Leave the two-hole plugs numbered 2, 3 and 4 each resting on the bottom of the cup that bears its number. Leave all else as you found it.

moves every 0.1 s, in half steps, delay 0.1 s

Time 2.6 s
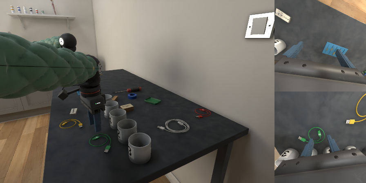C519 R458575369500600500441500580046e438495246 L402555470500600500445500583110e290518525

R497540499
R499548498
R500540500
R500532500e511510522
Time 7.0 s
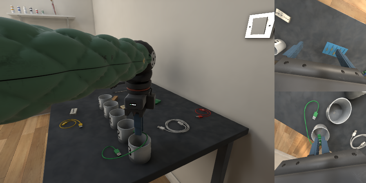C519 R499566346500600500525500597010e435500236 L402555470500600500445500583110e290518525

R496570502
R496564502
R496550502500500500500
R498538501
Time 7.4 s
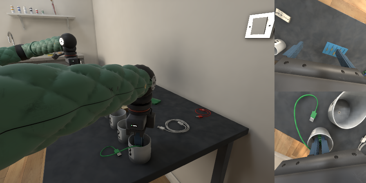C519 R499580346499600500525500597010e436504237 L403555470500600500445500583110e290518525

R498526501
R497514499
hold
hold
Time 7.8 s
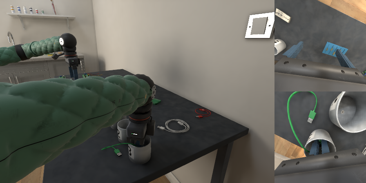C519 R499585346500600500525500597010e437506237 L402555470500600500445500583110e290518525

hold
hold
R496498500498500501510
R496498500500500500508
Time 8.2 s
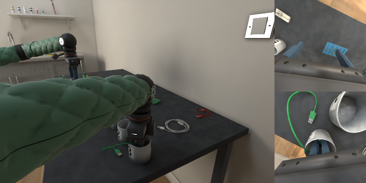C519 R499585346500600500525500597010e437507237 L402555470500600500445500583110e290518525

R496498500500500500500
R497496499
hold
hold
